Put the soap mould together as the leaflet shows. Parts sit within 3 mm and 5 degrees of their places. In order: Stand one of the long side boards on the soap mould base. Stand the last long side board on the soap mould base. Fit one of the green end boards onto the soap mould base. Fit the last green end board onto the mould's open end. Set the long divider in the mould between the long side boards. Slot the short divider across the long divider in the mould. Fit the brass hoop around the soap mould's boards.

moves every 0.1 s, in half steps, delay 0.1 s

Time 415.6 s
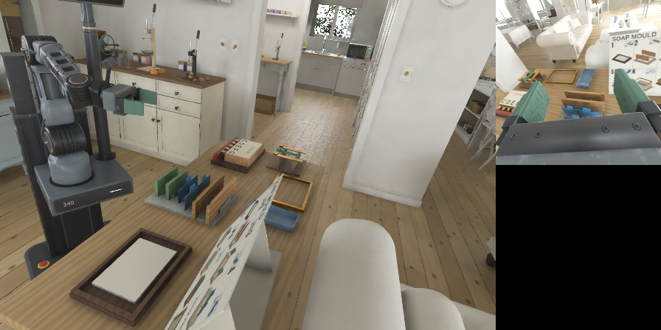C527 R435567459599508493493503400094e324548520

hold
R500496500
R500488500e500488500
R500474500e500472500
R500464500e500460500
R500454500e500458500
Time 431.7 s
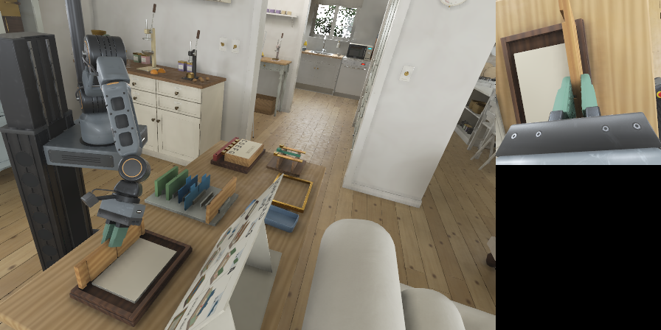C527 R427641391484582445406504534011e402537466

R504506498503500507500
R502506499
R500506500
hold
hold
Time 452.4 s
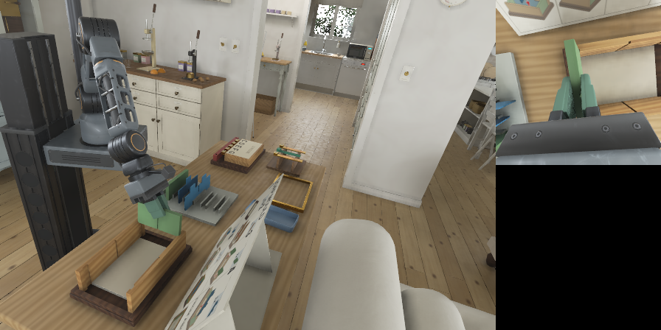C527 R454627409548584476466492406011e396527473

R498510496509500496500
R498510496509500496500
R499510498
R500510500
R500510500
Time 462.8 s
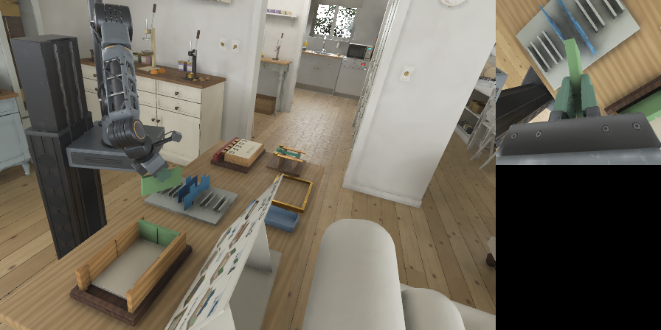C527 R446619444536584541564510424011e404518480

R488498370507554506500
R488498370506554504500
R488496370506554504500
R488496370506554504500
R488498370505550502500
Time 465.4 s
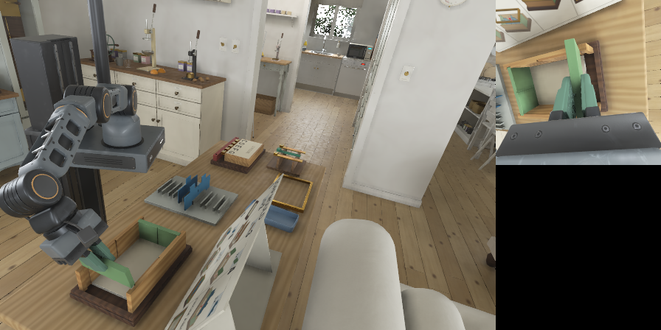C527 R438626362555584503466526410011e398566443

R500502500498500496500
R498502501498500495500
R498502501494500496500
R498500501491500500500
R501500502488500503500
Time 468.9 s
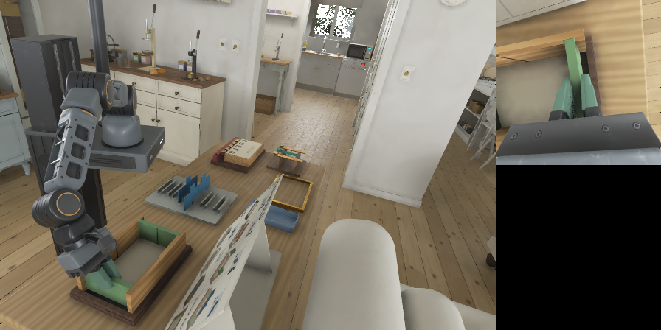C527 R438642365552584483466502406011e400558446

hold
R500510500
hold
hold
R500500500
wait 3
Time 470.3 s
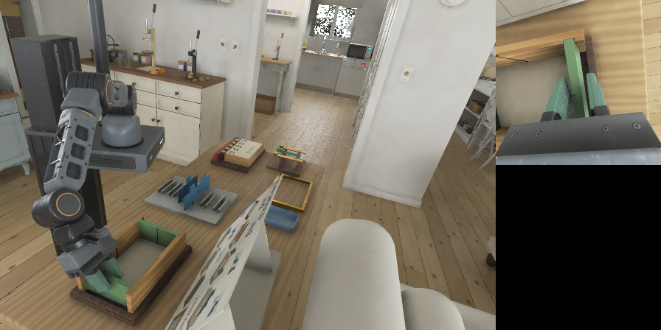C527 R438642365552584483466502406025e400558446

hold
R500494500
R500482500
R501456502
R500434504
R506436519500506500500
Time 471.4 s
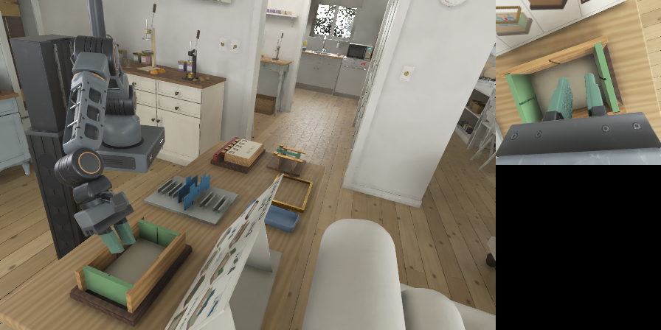C527 R443625379548583473450501413019e402534460

R536498615500546500500
R534498616499550498500
R531500615501552497500
R531502613502552499500
R531500613500552500500
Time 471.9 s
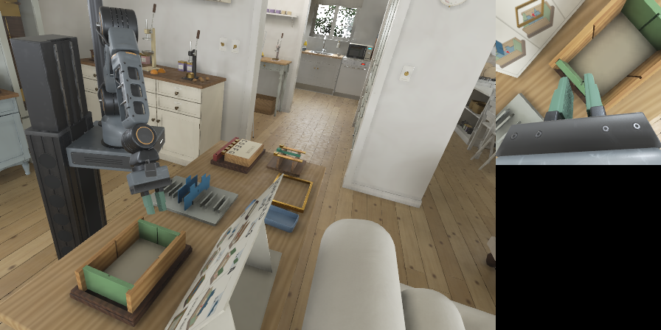C527 R453624410532583453417501445019e409518482

R530500616500552500500
R530500616503552501500
R531500615504552500500
R533500619504550500500
R535498618504546500500
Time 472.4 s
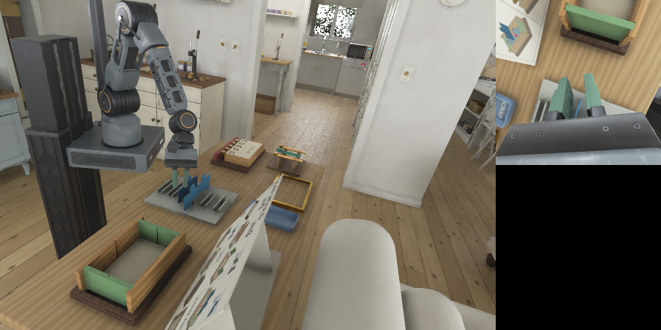C527 R461623442505583444400500492019e416514499

R534500616504542500500
R535504614503538501500
R531510595502530499500
R525516572502522499500
R515522539502512499500
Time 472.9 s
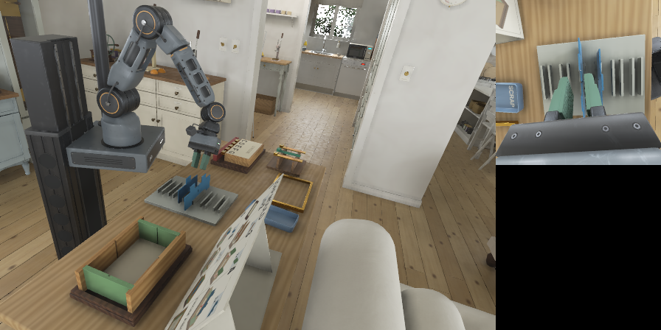C527 R469623473484584447404500530019e425516510

R508524514502504499500
R504516500
R504506498
hold
hold
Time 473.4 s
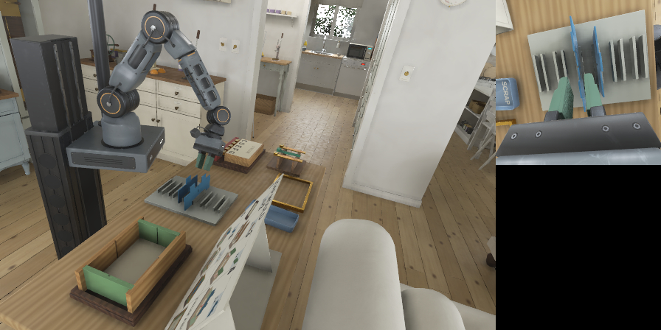C527 R471628478481584449406500535019e429518512

R502510499
R502520499
R502534499
R502542499
R502540499
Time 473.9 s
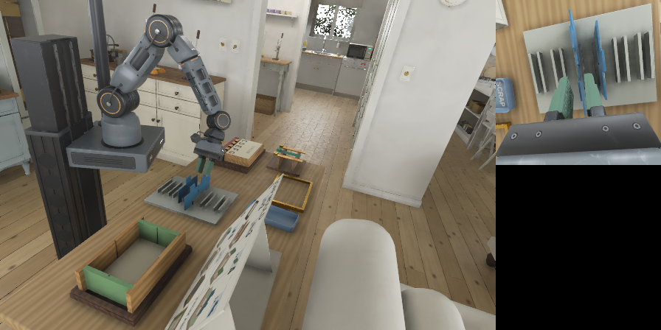C527 R472633478481584449406500535019e433520511

R500532500
R500522500
R500516500500500500480
R500510500
R500506500
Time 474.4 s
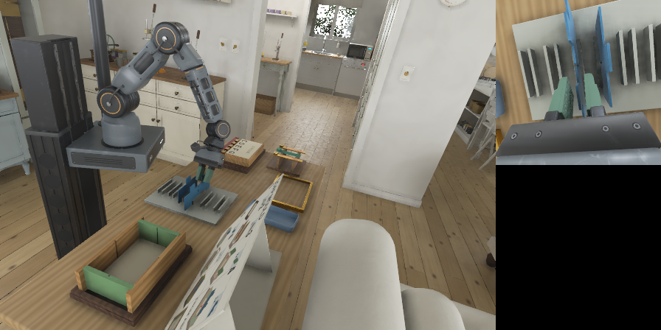C527 R472640478481584449406499535019e438525510

hold
hold
hold
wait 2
R500486500
R500468500
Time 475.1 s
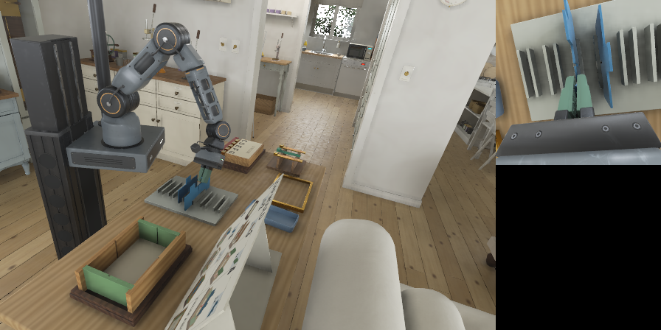C527 R472641478481584449406500535002e439525510

R499446498
R498432495
R489438470
R479454439
R474468407
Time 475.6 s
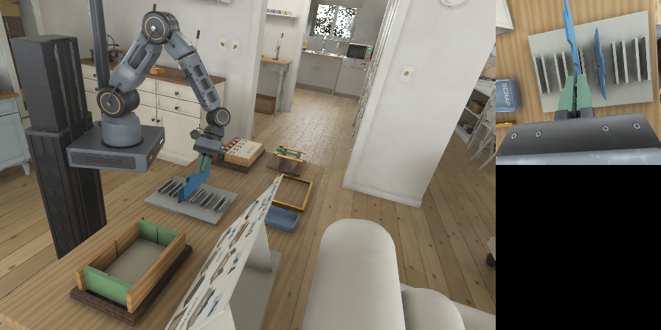C527 R471627475481584449406500535002e429518511

R468478387
R463484378
R462488375
R462488375498498501500
R464488376
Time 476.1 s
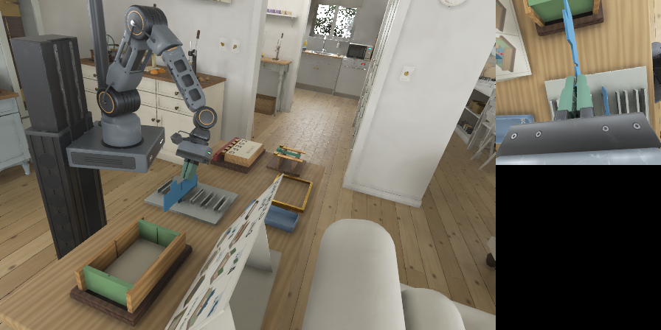C527 R461621445481584450406499535002e421516499

R464488376
R464488376
R463490377499498498500
R464494380
R471500399
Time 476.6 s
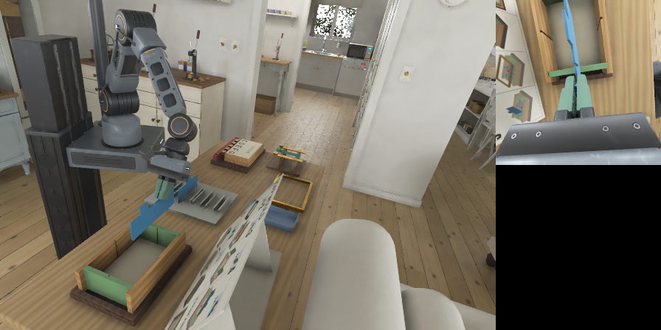C527 R451618411482585450406500534002e417520485

R478510422
R489518457
R497524484
R501516497
hold
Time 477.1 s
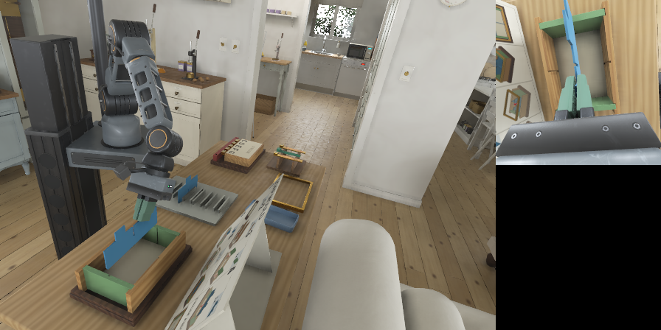C527 R446621394482584449406500534002e417526475

hold
hold
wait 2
R502504499
R504508500499500503500
R506510499
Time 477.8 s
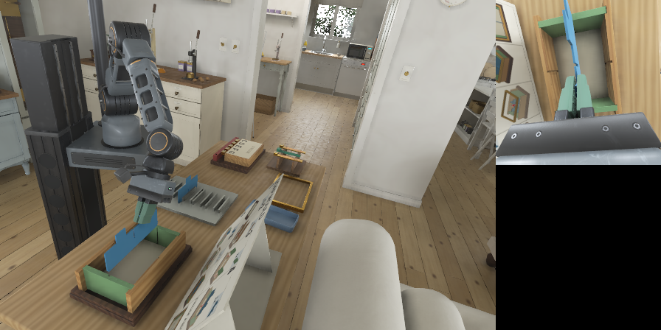C527 R446622394482584449406500534002e417527474

R506510499
R502508499
hold
R496502502
R495502502
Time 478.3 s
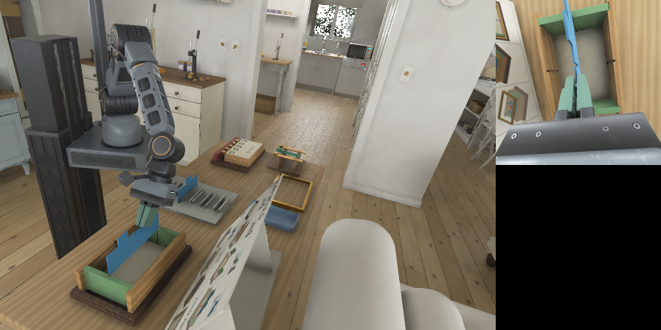C527 R447624394481584449406499534002e419528473

R498502501
R502500499
R504502498
R505502498
hold
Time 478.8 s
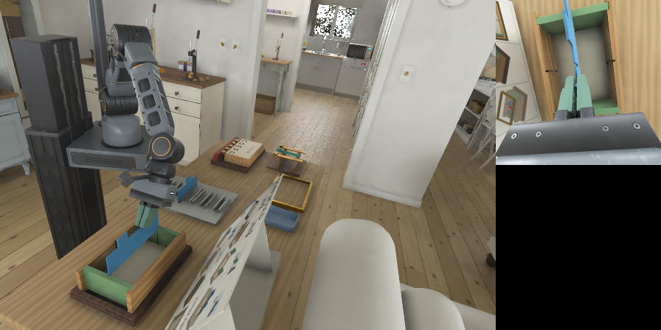C527 R447625394481584449406499534002e419529473

R498500501
R496502502
R495502502
R498502501
R502502499
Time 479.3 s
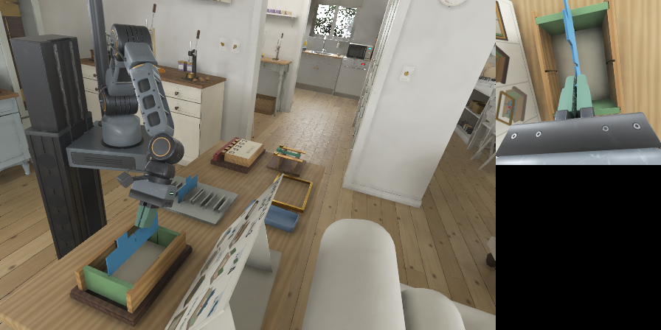C527 R446625394482584449406500533002e419529473

R504506498
R502508499
R500508500
R500510500
R500510500
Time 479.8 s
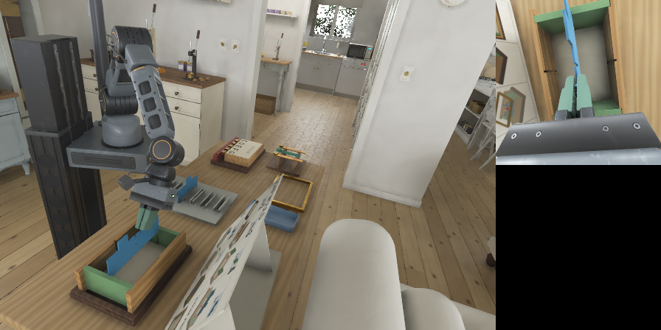C527 R447627394481584449406499534002e419530472

R500510500
R500510500
R500510500
R500510500
R500510500
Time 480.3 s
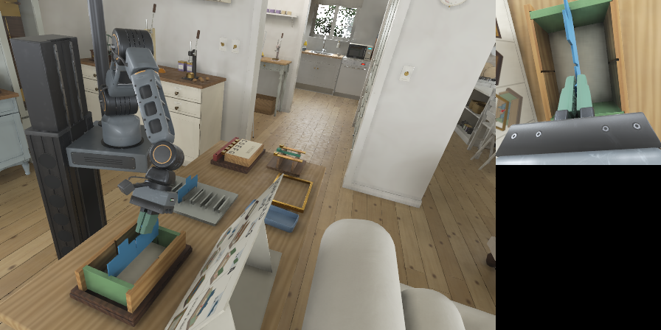C527 R447630394481584449406499534002e420531471

R500510500
R500510500
R500510500
R500510500
R500510500
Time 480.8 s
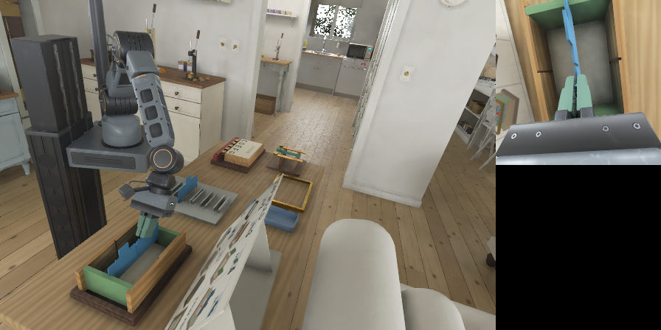C527 R447633394481584449406499534002e421532470

R500512500
R500512500
R500510500
R500508500
R500510500
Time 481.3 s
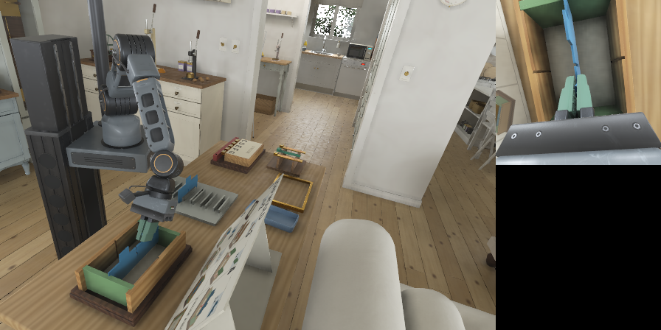C527 R447636394481584449406499534002e422534469

R500512500
R500510500
R500510500
R500510500
R500510500
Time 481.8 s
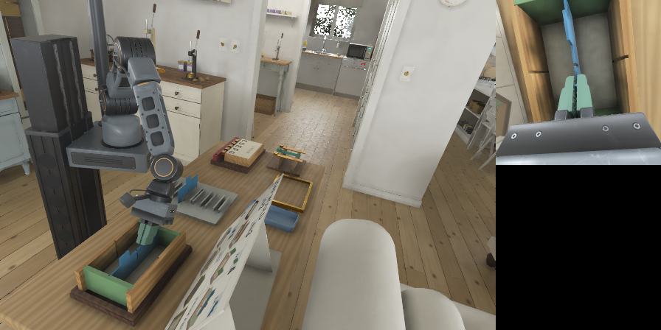C527 R447639394481584449406499534002e422536468

hold
hold
R499510503
R499510503500500500515
hold
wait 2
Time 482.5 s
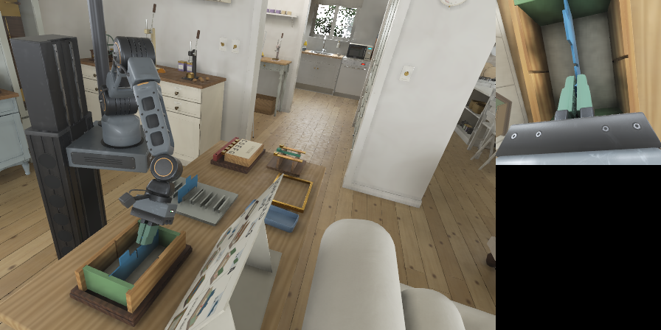C527 R446639394482584449406500534004e422536468

hold
hold
R500498500
R500486500
R500470500
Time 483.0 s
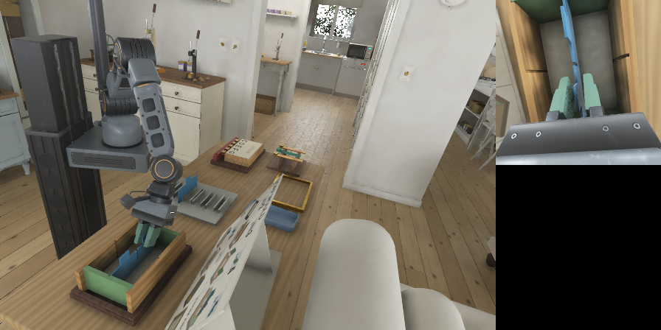C527 R446640394481584449406499533017e423536468

R500450500
R499434503
R502438519
R506452543
R512468576
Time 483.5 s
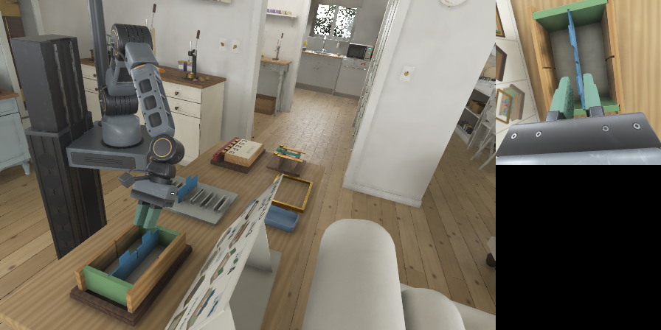C527 R447625397482584449406500533017e419528474

R515480603
R517488617
R517494622
R517496622500502500500
R517496622
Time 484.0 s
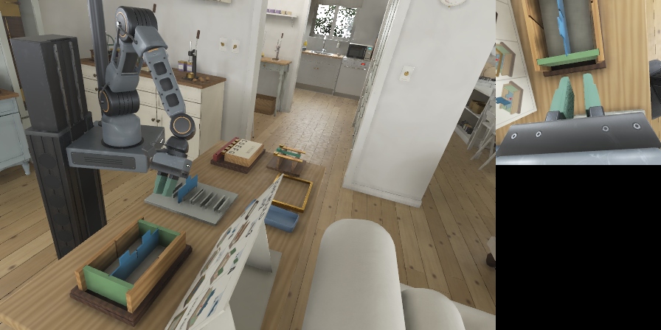C527 R451620426481584448406500533017e417518490

R517496622502502499500
R517496622
R518498619
R516502615
R514508596
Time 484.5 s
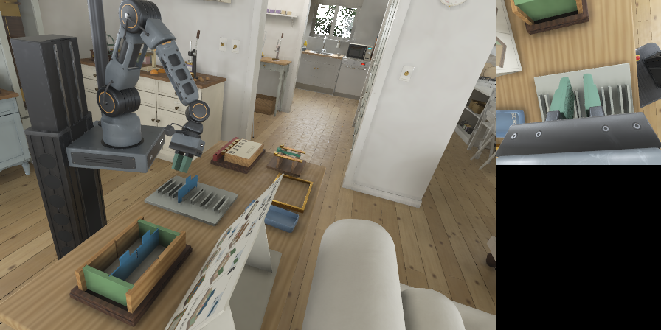C527 R456619459481584449406500534017e415512505

R510514572
R506522539
R504524514
R501516502
R500506500
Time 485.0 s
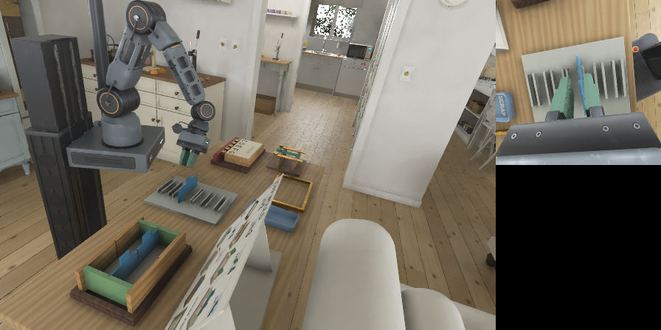C527 R458623472481584449406500535017e419513511

hold
hold
R504508498500502500500
R504520500
R504534500
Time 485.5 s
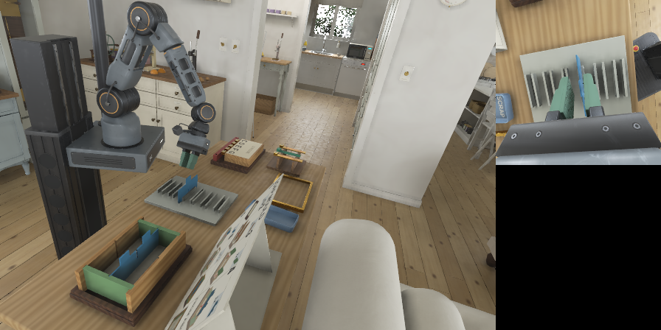C527 R458625472480584449407500536017e420513510

R504542500502500499500
R504538498
R502532499
R500524500
R500516500500500500482
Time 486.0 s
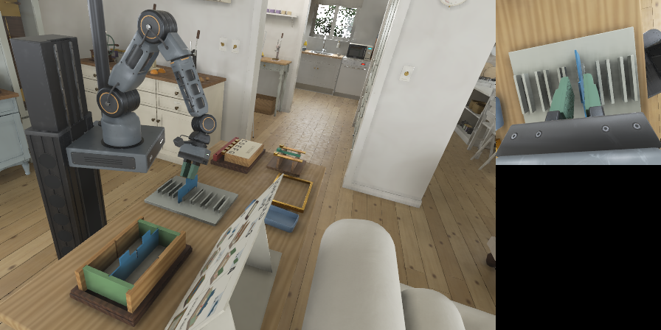C527 R459635472480584450407499536017e428518508

R500510500
R500506500
hold
hold
hold
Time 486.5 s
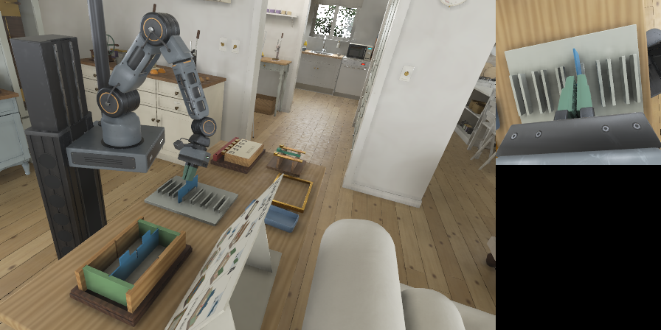C527 R459637472480584450407499536002e430519507

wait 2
R500486500
R500468500500498500500
R501438497500490500500
R500412489498482501500
R495400469496470500500
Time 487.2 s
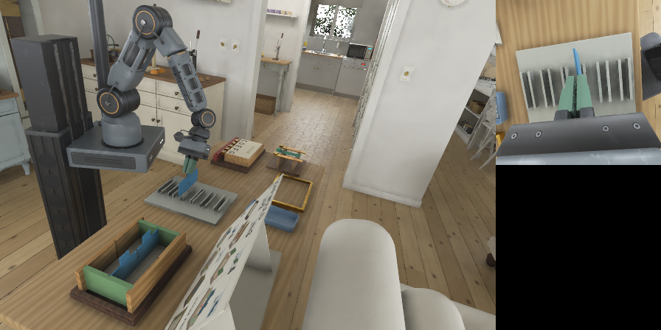C527 R459627471483584449405499531002e424515509

R493406444494458501500
R489434415489452500500
R487462396487450499500
R488482389487448499500
R487494392488446499500
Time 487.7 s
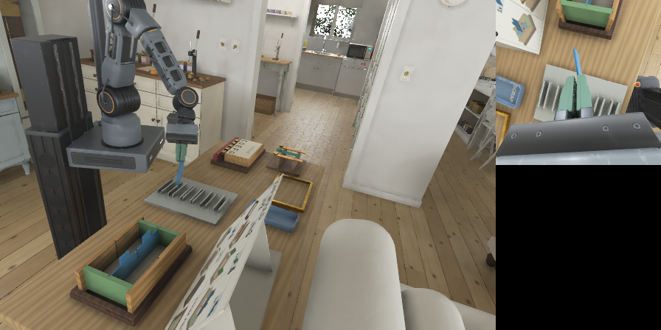C527 R457608451507580440401501489002e402508511

R488500398493446499500
R489500402497448499500
R487502403501448502500
R487502401504448505500
R484502395507446506500
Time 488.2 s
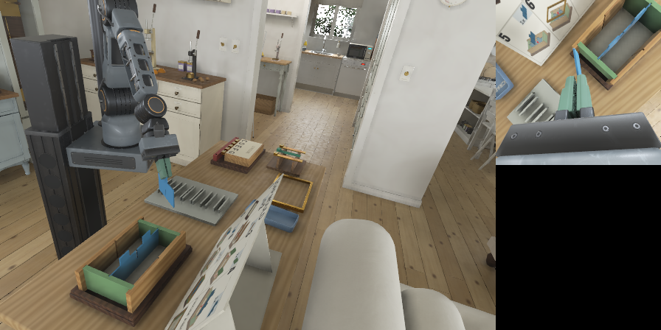C527 R453608423537578449419500442002e401509501

R481502393510446509500
R479506389509448509500
R478512387505452506500
R482524405502460504500
R486534430501470502500
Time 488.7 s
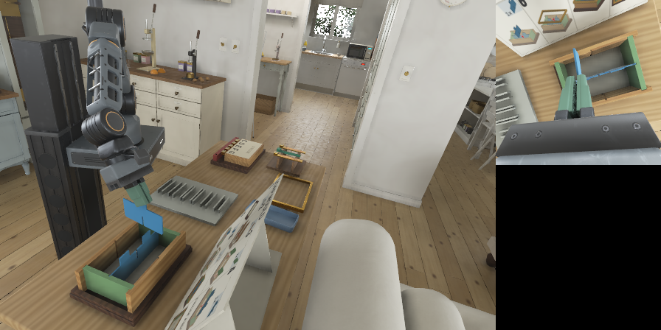C527 R447610393550584477455502411002e401520476

R494534461498484501500
R500530485498494501500
R502516499500498500500
R501506502
hold
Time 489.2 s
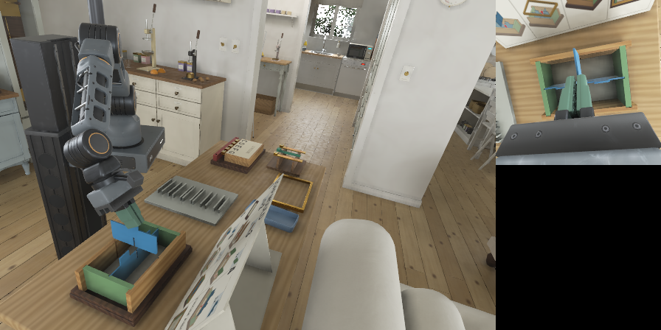C527 R446618386552584483466502406002e402530464

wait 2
R502502499
R502504499
R502508499
R502508499
R504508498
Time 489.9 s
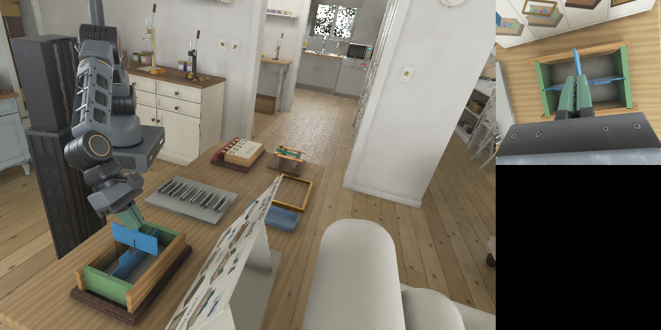C527 R446619386552584483466502406002e402530464

R504508498
R502508499498500501500
R501506502
R502504505
R502504505
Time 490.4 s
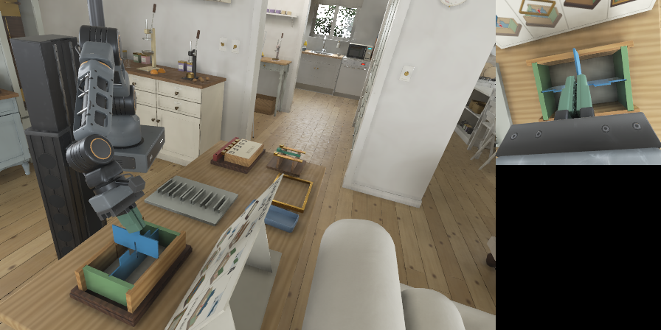C527 R447621386552584482465501406002e402531463

R502504505
R502504505
hold
R500504500
R498506496
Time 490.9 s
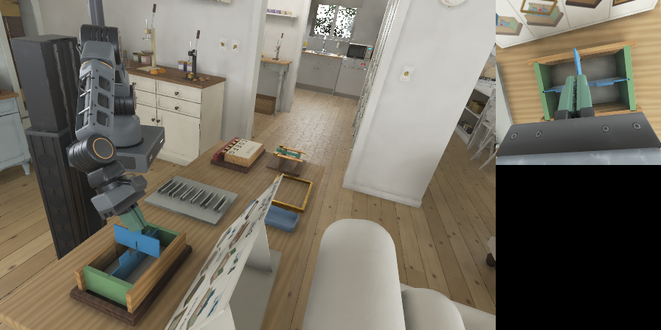C527 R447621387551584482466500406002e403531464

R498506495
R498506495
R499506494
R499508494
R501508497
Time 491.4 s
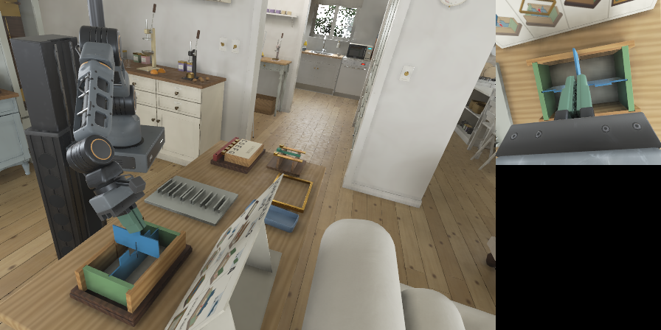C527 R447621386552584482466501406002e403531463

R503510503
R504510505
R504512505
R503514503
R500518500
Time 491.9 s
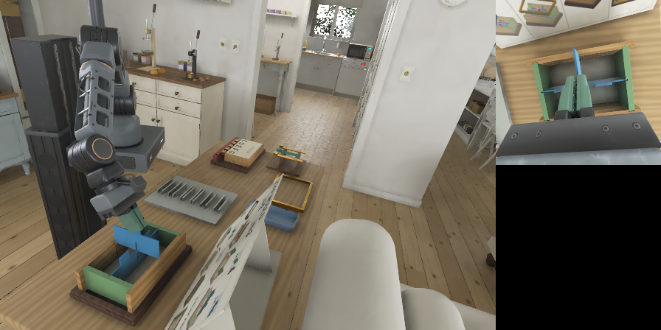C527 R447621386551584482466500406002e403531463

R497520499
R501502497500500500500
hold
hold
hold
